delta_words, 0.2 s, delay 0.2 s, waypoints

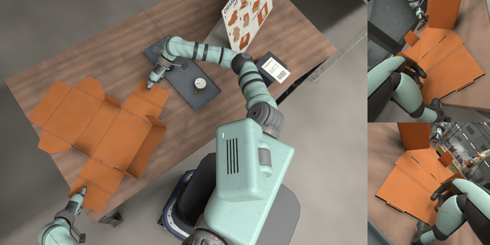R 2 1168 592, -13 98 -16, -65 -20 -74, 29, tips 13 10 91, 13 68 92, 5 37 62. L -243 1165 104, 5 98 21, -22 21 -95, 29, tips 13 -11 91, 13 -68 91, 5 -37 63. Base. Camera 1179, 11 93 34, 99 -12 0

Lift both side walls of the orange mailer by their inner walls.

R left 6 down 5 near 14 tipnear 3 tipleft 2 open 1t500500500i499500500 L right 7 down 7 away 13 tipaway 3 tipright 1 close 1t500500500i500500500m500500500 B500500500
